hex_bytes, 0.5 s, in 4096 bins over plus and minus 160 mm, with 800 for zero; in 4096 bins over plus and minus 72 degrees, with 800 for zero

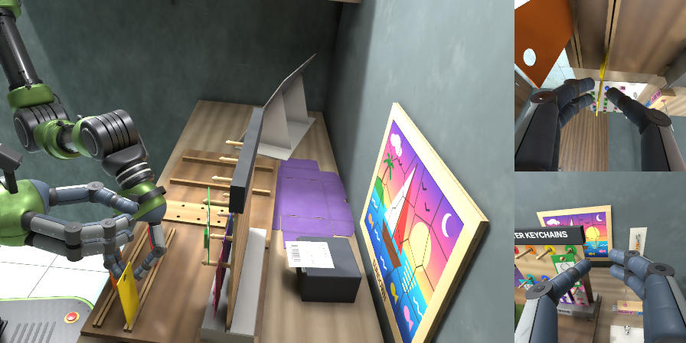R -134 294 371, 99 8 11, 11 0 -99, 22, tips 0 -20 145, 12 19 147, -12 19 146. L -175 501 495, -7 86 -50, 99 1 -12, 15, tips 0 16 146, 12 -15 147, -12 -15 147. Base. Camera 614, 5 50 86, 100 -9 0

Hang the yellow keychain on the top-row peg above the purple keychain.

800800800800800800D3B80080080080080080080080080081E805834800800800E1B800800800800800800800800800800800800
